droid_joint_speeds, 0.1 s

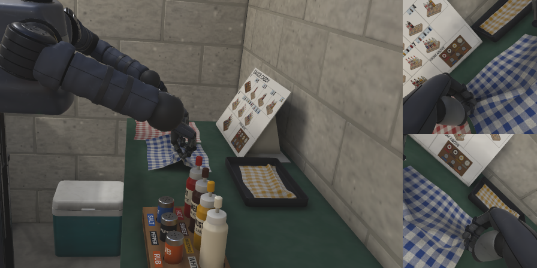R joints 68 0 -100 93 29 -84 95, 466 128 53, 2 0 -100, 99 11 3, 0, tips 15 46 121, 23 57 124, 6 51 123, -11 42 56, -22 42 51. L joints 21 75 -48 118 36 -45 49, 464 338 51, 2 -1 -100, -99 10 -2, 0, tips 14 -50 121, 21 -56 125, 4 -53 123, -13 -51 122, -28 -53 109. Torso joints 784. Base. Camera 300 -1231 605, 15 93 -33, 99 -13 9

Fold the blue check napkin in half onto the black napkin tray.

[0.08, 0.02, 0.10, 0.12, 0.09, -0.13, -0.04, 1.00, 0.000, 0.000, 0.000, 0.000, 0.000, 0.000, 0.000, 0.000, 0.000, 0.000, 0.000, 0.000, 0.000, 0.000, 0.000, 0.09, 0.10, 0.06, 0.10, 0.19, -0.08, -0.07, 1.00, 0.000, 0.000, 0.000, 0.000, 0.000, 0.000, 0.000, 0.000, 0.000, 0.000, 0.000, 0.000, 0.000, 0.000, 0.000, 0.000, 0.000, 0.000, 0.00]
